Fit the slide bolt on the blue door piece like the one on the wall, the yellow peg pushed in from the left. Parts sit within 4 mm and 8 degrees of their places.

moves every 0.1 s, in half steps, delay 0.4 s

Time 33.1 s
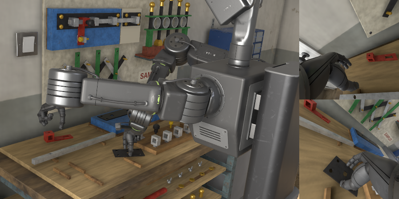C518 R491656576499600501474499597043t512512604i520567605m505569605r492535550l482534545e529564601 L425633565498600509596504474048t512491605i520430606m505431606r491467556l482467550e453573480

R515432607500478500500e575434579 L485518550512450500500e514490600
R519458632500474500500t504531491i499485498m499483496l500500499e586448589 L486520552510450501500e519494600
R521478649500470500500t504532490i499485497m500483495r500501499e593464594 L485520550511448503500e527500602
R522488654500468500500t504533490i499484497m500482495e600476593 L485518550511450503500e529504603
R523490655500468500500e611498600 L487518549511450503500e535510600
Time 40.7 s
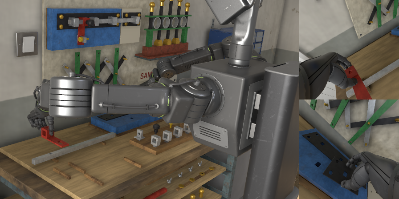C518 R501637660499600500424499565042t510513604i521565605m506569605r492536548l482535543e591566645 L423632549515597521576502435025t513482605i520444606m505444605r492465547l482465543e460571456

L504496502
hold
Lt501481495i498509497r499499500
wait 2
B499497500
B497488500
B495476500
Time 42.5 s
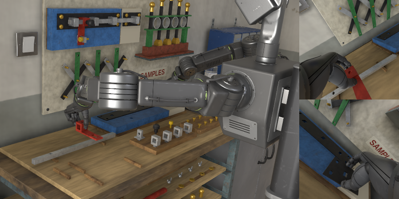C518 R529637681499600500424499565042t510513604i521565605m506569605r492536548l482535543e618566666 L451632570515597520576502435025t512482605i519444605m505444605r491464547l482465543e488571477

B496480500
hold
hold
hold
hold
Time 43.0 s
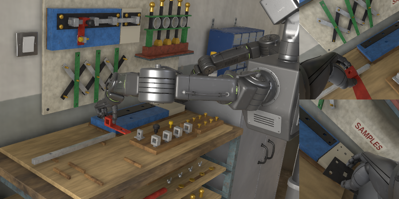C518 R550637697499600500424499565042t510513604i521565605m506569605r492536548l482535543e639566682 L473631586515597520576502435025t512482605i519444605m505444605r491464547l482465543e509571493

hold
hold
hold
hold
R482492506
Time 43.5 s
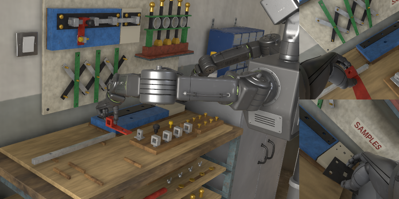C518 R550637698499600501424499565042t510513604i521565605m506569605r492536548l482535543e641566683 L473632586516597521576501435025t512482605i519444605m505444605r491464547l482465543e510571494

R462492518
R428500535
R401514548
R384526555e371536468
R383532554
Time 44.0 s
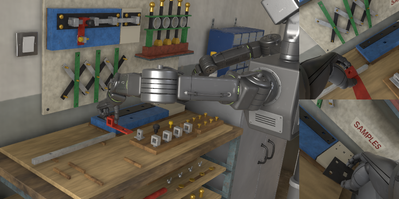C518 R551637698499600500424499565042t510513604i521565605m506569605r492536548l482535543e640566683 L473632587515597521576502435025t512482605i519444605m505444605r491464547l482465543e510571494

R405536543
R432536530
R463526517
hold
hold
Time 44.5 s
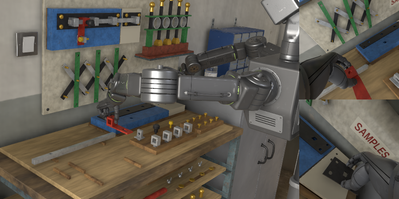C518 R533640707500600500424500564042t510513604i521565605m507569605r492536548l482535543e622571679 L473632587515597520576502435025t512482605i519444605m505444605r491464547l482465543e510571494

hold
hold
hold
hold
hold
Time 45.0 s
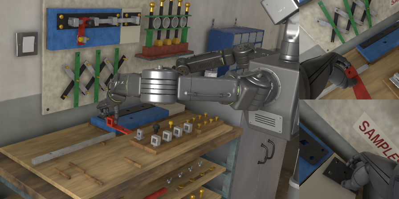C518 R524645711499600500424499565042t510513604i521565605m507569605r492536548l482535543e611577675 L473632587515597521576502435025t512482605i519444605m505444605r491464547l482465543e511571494

R505496501
R506496503
R505496501500502500500
hold
hold
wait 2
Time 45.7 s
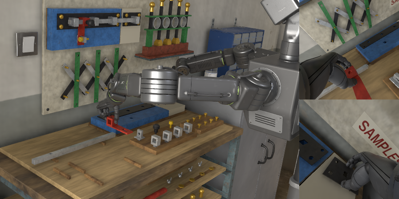C518 R524645711499600500424499565042t510513604i521565605m507569605r492536548l482535543e611578675 L473632587516597521576502435025t512482605i519444605m505444605r491464547l482465543e511571494

R504498500
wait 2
R502498496500502500500
R501498495499506503500
R501500490499508503500
R501500490499508503500
R502504492
R503506494498506501500
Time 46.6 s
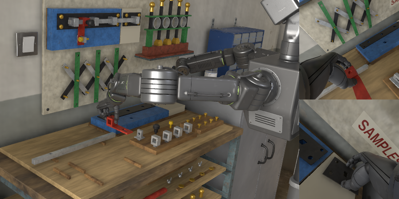C518 R524646712499600500424499565042t510513604i521565605m507569605r492536548l482535543e611578675 L473632587515597521576502435025t512482605i519444605m505444605r491464547l482465543e511571494

R502506496
R503504498500502500500
hold
hold
hold
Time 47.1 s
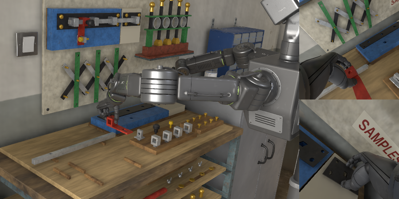C518 R524646710498600500427499569042t510513604i521565605m507569605r492536548l482535543e611578674 L473632587515597521576502435025t512482605i519444605m505444605r491464547l482465543e511571494

Rt505530491i498487497m498484495 L496496481
Rt504517497i499494499m499491498r500499501l501499502 L489496458
Rt503501500i499502500m499499500r500498505l501499505 L480496429
Rt503496500i500505500m499502500r500498507l500499503 L474496411
Rt502495500i500505500 L475496413
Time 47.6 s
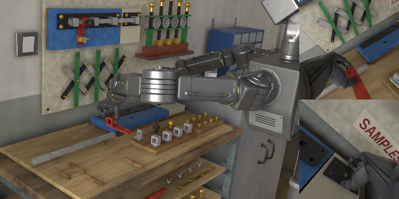C518 R524647710498600500428499569042t510513604i521565605m507569605r492536548l482535543e611578674 L473632587515597521576502435025t512482605i519444605m505444605r491464547l482465543e511571494

Rt502494500r500500503l500500501 L479498427
Ri500501500 L486498452
R502496499 L495498475t501481495i500508498
R501476495t500501500l500500501
R500454484l500500501
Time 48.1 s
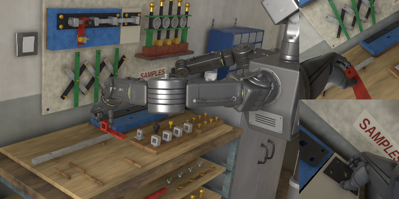C518 R524647710498600500428499569048t512509605i520570605m505570605r492534554l482533547e611578674 L469632573515597521576502435025t512482605i519444605m505444605r491464547l482465543e515574485

R493446448t499501500l500499502
R486454409e494452494
R478468374500498500500e480454486
R474482355e475462480
R472490348500496500500e462472474
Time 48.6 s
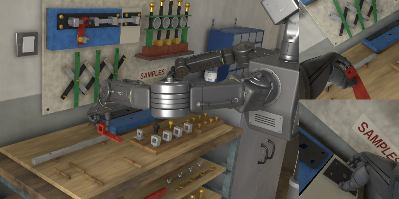C518 R523643709498600500428499569051t513507604i520571605m505571605r492534555l482533549e611576674 L467632569516597521576502435025t512482605i520444605m505444605r491464547l482465543e517576481

R473496345e454482469
R473496345e449484463
R473496345499498498500e442486455
R473496345e440494452
R472496343499496498500e440512452
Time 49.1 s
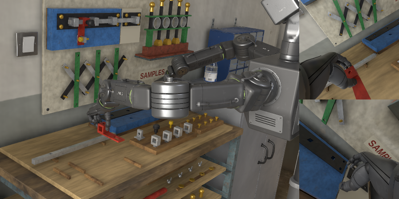C518 R518638685498600500427498569051t512508604i520571605m505571605r492534555l482532550e609568672 L467632569516597521576502435025t512482605i520444605m505444605r491464547l482465543e517575481

R472496343500496500500
R472496343500496500500
R473496345 Lt503481495
R471496346500498500500
R470496344500496500500e434534418
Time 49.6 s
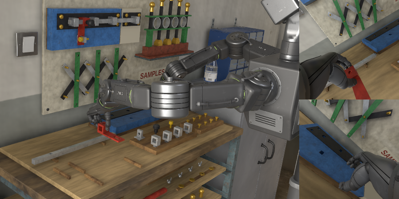C518 R512638655499600500426499567051t512508604i520571605m505571605r492534555l482532550e598566665 L467632569516597521576502435025t512482605i520444605m505444605r491464547l482465543e517575482

R472498343e438558416
R472498348e445570416
R475500357e450562409
R481508384500498500500e463548420
R488518415e475542436
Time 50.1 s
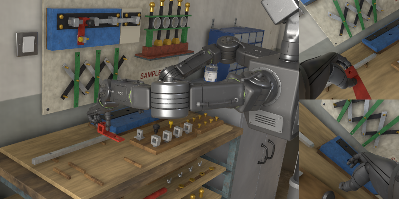C518 R506638625499600501425499566051t512508604i520571605m505571605r492534555l482532550e586569652 L467632569516597521576502435025t512482605i520444605m505444605r491464547l482465543e517575482

R494516450e487532461
hold
hold
hold
hold
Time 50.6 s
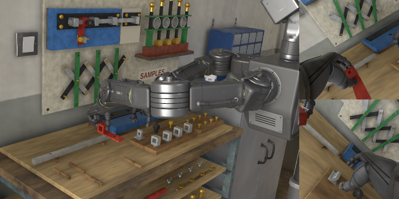C518 R501639601500600501424499565051t512508604i520571605m505571605r492534555l482532550e577580636 L467632569515597521576502435025t512482605i520444605m505444605r491464547l482465543e517575482

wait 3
R503512501t500505500i500495500m500495500
R503526501498500501500e500526496
R503536501t500505500i500495500m500495500e502538496
R503536501498498501500t500504500i500495500m500495500e502542496
R503526501t500504500i500495500m500495500
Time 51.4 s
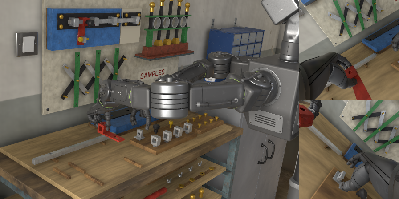C518 R500640600500600501424499565051t512508604i520571605m505571605r492534555l482532550e576582634 L467632569516597521576502435025t512482605i520444605m505444605r491464547l482465543e517575482

R504516500t500504500i500495500m500495500
Rt500504500i500495500m500495500
Rt500504500i500495500m500495500
Rt500504500i500495500m500495500
Rt500505500i500495500m500495500
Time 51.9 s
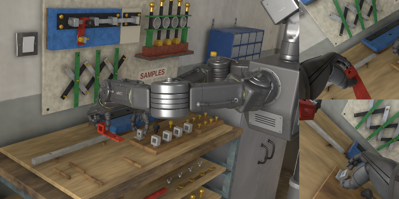C518 R500646600499600500423499564036t513514605i520563605m505563605r492534555l482532550e576588634 L467632569516597521576502435025t512482605i520444605m505444605r491464547l482465543e517575482

Rt500505500i500495500m500495500
Rt500505500i500494500m500495500
Rt500500499i500496500m500499500
Rt500505499i499498499m500498499
R503496501t501511497i499497498m500496497r500500498l501501498
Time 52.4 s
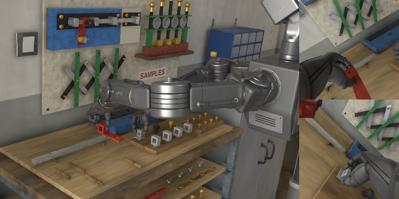C518 R500647600499600500423499564022t513520605i520555605m505555605r492534555l482532550e576589634 L467632569516597521576502435025t512482605i520444605m505444605r491464547l482465543e517575482

R503482501t501509498i499498499m500496498
R504462502i499497499r500500497l501500498
R502442508l500500498
R499430519t500507499r500500498l500500498e501456513
R491436552r500500498l500500498e509452527
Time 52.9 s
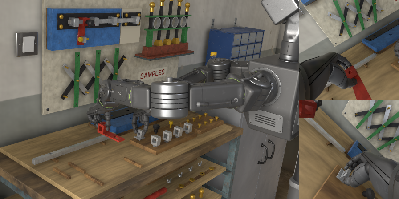C518 R500647600499600500423499564018t513522604i520552605m505553605r492534555l482533550e576589634 L467632569516597521576502435025t512482605i520444605m505444605r491464547l482465543e517575482

R484450585t500508498i500496499m500495498r499500498l500500498
R478468614t500510497i499495498r499500498
R474482631500502500500r500500498l500501498
R472490636t499510497i499496499m500493497r500501498
R472494636t499509498i500498500m500492497
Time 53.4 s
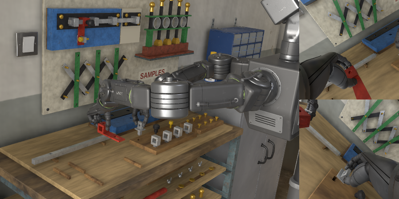C518 R500638602499600500423499564017t513523605i520552605m505553605r492534551l482533546e577583636 L467632569516597521576502435025t512482605i520444605m505444605r491464547l482465543e517575482

R473496633r500501499l500501499
R474498623
R482508601
R489516569
R497516539r500501499
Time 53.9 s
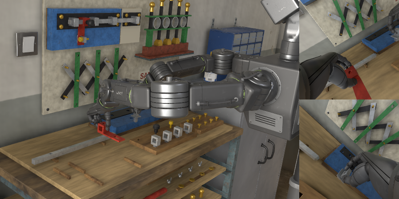C518 R494634626500600500424500565015t514524604i520550605m505553605r492535548l482534544e581581645 L467632569516597521576502435025t512482605i520444605m505444605r491464547l482465543e517575482

hold
hold
hold
hold
hold
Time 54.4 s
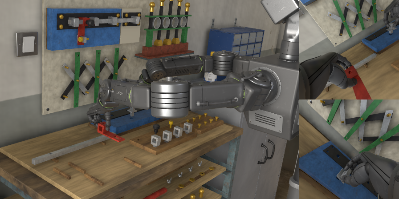C518 R490636644500600500424500565015t513524604i520549605m505553605r492535547l482535543e583583648 L467632569516597521576502435025t512482605i520444605m505444605r491464547l482465543e517575482

hold
Lt503480495i498509498
hold
Rt498509497i500499500
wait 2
R503498501500496500500
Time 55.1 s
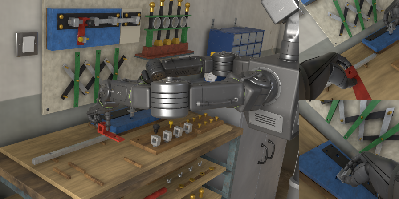C518 R490636644499600500424499565015t513524604i520549605m505553605r492536547l482535543e583584648 L467632569516597521576502435025t513482605i520444605m505444605r491464547l482465543e517575482

R503498501500494500500
R503498501500490500500
R504498500500490500500 Lt501481495
R503498498501488502500
R503500498501488502500
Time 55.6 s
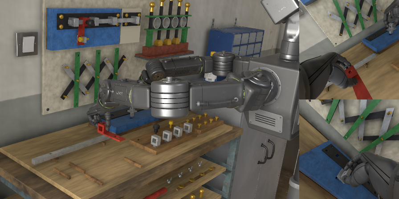C518 R490636644499600500423499564015t513524604i520549605m505553606r492536547l482535543e583584648 L467632569516597521576502435025t513481605i519444606m505444605r491464547l482465543e517575482

R503500498501488502500
R503500498500488500500
R503498498498488501500
R504500500498490501500
R504504500498492501500
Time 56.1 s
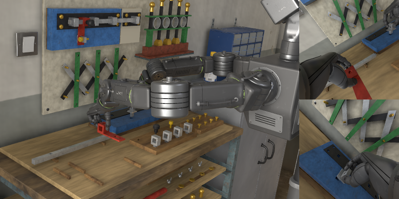C518 R490637644499600501419499559015t513524604i520549605m505553606r492536547l482535543e584584649 L467632569516597521576502435025t513481605i519444606m505444605r491464547l482465543e517575482

R504510500
R504518500
R504524500
R504530500
R504530500
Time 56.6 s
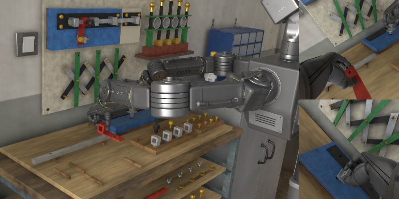C518 R490637644499600500415499553015t513524604i520549605m505553606r492536547l482535543e585585650 L467632569516597521576502435025t513481605i519444606m505444605r491464547l482465543e517575482

R504524500
hold
Lt500481495i500509497m500509497
hold
hold
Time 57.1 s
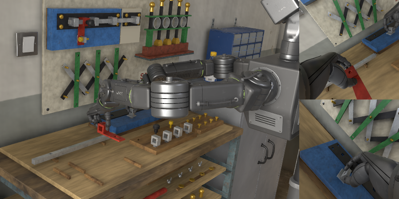C518 R490642644499600500415499552015t513524604i520549605m505553606r492536547l482535543e585587650 L467632569516597521576502435025t513481605i519444606m505444605r491464547l482465543e517575482

R503500501t500505499m500495498 L504488519
Rt500501500i500501500m500499500 L508480542
Rt500499500m500501500 L512480576
R503498501t500499500i500502500m500502500 L515486607
R504480500t500498500i500503500m500502500 L518494631t503481495e448468606
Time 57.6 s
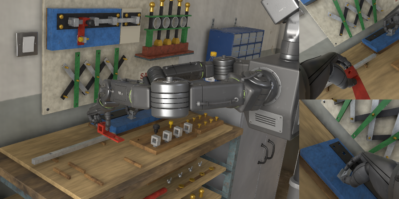C518 R490644644499600500415499552015t513524604i520549605m505553605r492536547l482535543e585588650 L468632569515597521576502435025t511481605i520444605m505444606r491464547l482465543e517575482

R510460497t500497500i500503500m500503500 L520498643e448468622
R535450480500504500500t500492500i500512500m500508500r500500502l500500502 L520500648e455470630
R567452459500506500500t500487500i500516500m500513499r500499503l500499503e528464544 L522500647
R598466441500508500500t500487500i500516500m500513499r500498506l501497503 L522500647
R616480429500510500500t500493500m500508500l501499504e538464550 L520498648
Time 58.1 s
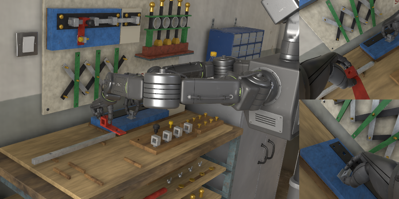C518 R490644644499600500415499552019t513522604i520551605m505556606r492536547l482535543e584588649 L469630583516597520576501435025t511481605i520444605m505444606r491464547l482465543e511572492

R626490423500510500500t500497500r500500503l500500503e533448541 L521500649
R630496421499512498500r500500502e524426525 L520500650t504481494
R633500419501512497500l500500501e515406510 L521502649
R634502420500512496500r500500502l500500501e505398493 L520500648
R631502422500512496500e498392476 L520500643
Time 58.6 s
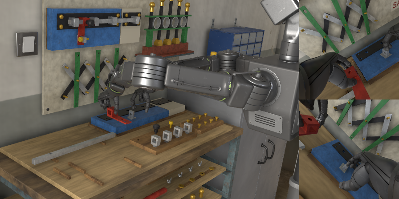C518 R501636637498600500417498555050t513508604i520570605m506571605r492534553l482533547e590583658 L472631611516597520576501435025t512481605i520444605m505444606r491464547l482465543e504567517

R623506429500512496500e489398460 L520502634
R600516445501510497500l501500501e484422456 L516512608
R570526462e483454463 L512520576
R541524479 L508518542
L504510519t501481495i498510497
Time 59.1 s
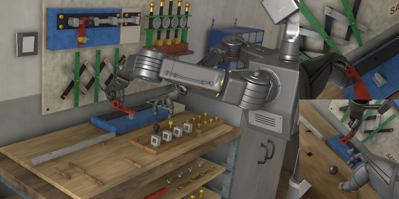C518 R525636621498600501421498561052t512507604i520571605m506571605r492534555l482533549e593566660 L475631639516597520576501435025t513481604i520444605m505444606r491464547l482465543e505569544

hold
hold
hold
hold
hold
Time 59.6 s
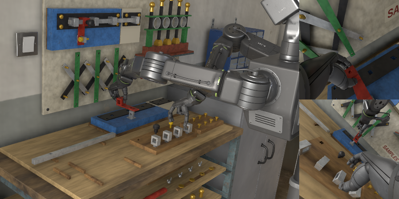C518 R538640614499600501424499564052t512507604i520571605m506571605r492534556l483533550e590557653 L477634654516597520576501435025t513481604i520444605m505444606r491464547l482465543e510574560

hold
R502500499
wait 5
L502500503498500501500
L501504506498502501500
L501508506
L501510502498502501500
L503514501t501481495i500509498m500510496
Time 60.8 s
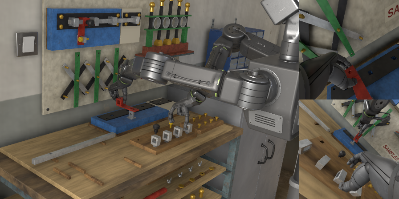C518 R538640614499600501424499565052t512507604i520571605m506571605r492534556l483533550e590557653 L477635654515597521576502435025t513482604i519444605m505444606r491464547l482465543e510574560

L503518498
L503524498
L503528498
L503528498
L503526498
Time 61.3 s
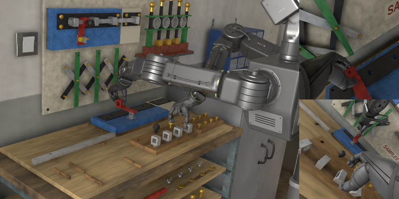C518 R538640614499600501424499565052t512507604i520571605m506571605r492534556l483533550e590557653 L477637655515597519576501434025t513482604i520444605m506444606r491464547l482465543e511576562

hold
L503508498
hold
hold
hold
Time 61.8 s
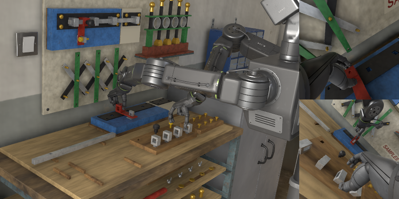C518 R538640614499600501424499565052t512507604i520571605m506571605r492534556l483533550e590557653 L477643655515597519575501434025t512482604i520444605m506444606r491464547l482465543e512579562

hold
R502512499t500503500i500497500m500497500 Lt501485497i499506498m499507497
R502526499t500505500i500494500m500495500 Lt500495499i500502499m500502499
R503536498t500505500m500495500 Lt500501500i500499500m500499500
R504536500497500499500t500505500i500495500m500495500 Lt500501500i500499500m500499500
R504526500t500504500i500495500m500495500 Lt500502500i500498500m500498500
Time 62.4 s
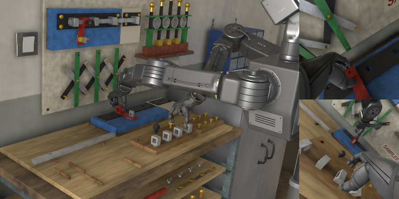C518 R538640614499600501424499565052t512507604i520571605m506571605r492534556l483533550e590557653 L477644655515597519575501434025t512482604i520444605m506444606r491464547l482465543e512580563

Rt500504500i500495500m500494500 Lt500502500i500498500m500498500
Rt500504500i500495500m500494500 Lt500505500i500493500m500493500r500501501l500500501
Rt500504500i500496500m500494500 Lt500506500i500491500m500491500r500501504l501502502
Rt500504500i500496500m500494500 Lt500503500r500501503l501501504
Rt500504500i500496500m500494500 Lr501502503l500501503
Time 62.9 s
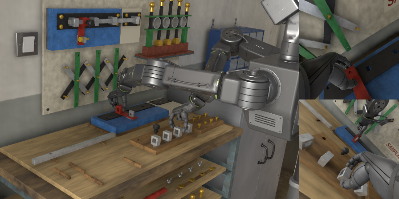C518 R538646613500600500424500564036t513514604i520563605m505563606r492534556l483533550e589561653 L477643655515597519575501434030t512484605i520442605m506442606r491464547l482465543e512580563

Rt500501500i499500500m500498499 Lm499499500r501502503
Rt500505499i499499500m500497498r500500499l500500499 Ll500500501
R502496499t501510498i499497499m499495498r500500497l500500498 L503496498r500500502l501500501
R502482499t501512498i500496499 L503478498r499499503l501500503
R502462499i500495499m500493498l500500498 L504458495r500500501l500500501
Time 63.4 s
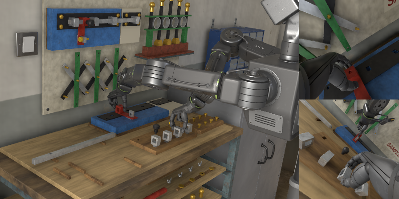C518 R538646613500600500424500565027t513517605i520557605m506557606r492534556l483533550e589561653 L477644655515597519575501434044t512489605i520433605m506433606r492466551l482467547e512580563

R499440503t500511498r500500498l500500498e516458504 L510444473498500504500r500499501l500500502e487454473
R497424511r500500498 L517440446494500506500
R481426539r500500498l500500498 L528448412491500508500
R465440571 L534460386487500510500
R450460601r500500498l500501498e544488540 L539470367485498511500e476436387
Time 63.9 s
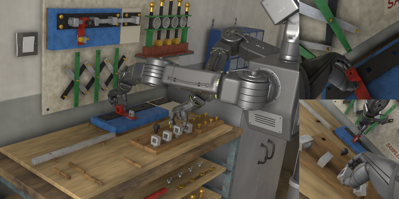C518 R538644614500600500424500565026t513518605i520557605m505557606r492534553l482533548e589560654 L477640655515597519575501434044t512489605i520433605m505433606r492467555l482467549e511579562

R439478618e538500538 L540476361484498509500e483444383
R437490627501500502500r499500498l500501498e532510535 L543476358484498509500e489452381
R436494629e524518530 L543476358483498510500e497462382
R437498631e517524525 L544478359483500510500e498482381
R434498630r500501499e508528518 L540482369483500510500e501500386
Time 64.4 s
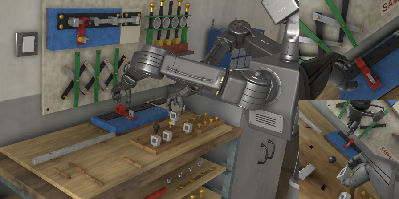C518 R533632624500600500424500565026t513518605i520557605m506557606r492534550l482534545e596553658 L481632637509599513576502435044t512489605i520433605m505433606r492466555l482467550e506566547

R435498632e501532513 L531496394486500508500
R434500630 L522508423
R435498632 L513512455
R435500632
R437500627
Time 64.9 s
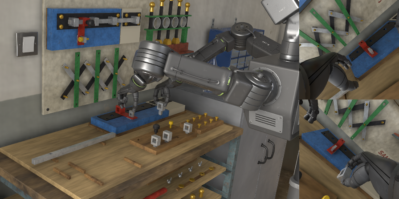C518 R520632649500600500424500565026t513518605i520557605m506557606r491535548l482535543e601556664 L488628611502600504576501435044t512489605i520433605m505433606r492466555l482467550e505560523

R442504616 L505500497
R455514590
R471522565
R486520536
hold
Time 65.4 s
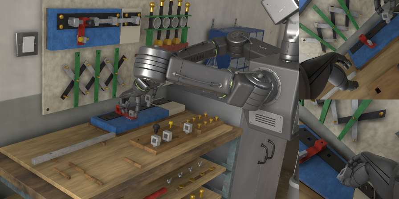C518 R507632673500600499424500564026t513518605i520557605m506557606r492535548l482535543e599564664 L490630603500600501576500435044t512489605i520433605m505433606r492466555l482467550e505562515

R500506504
R503500501503502501500
hold
hold
hold
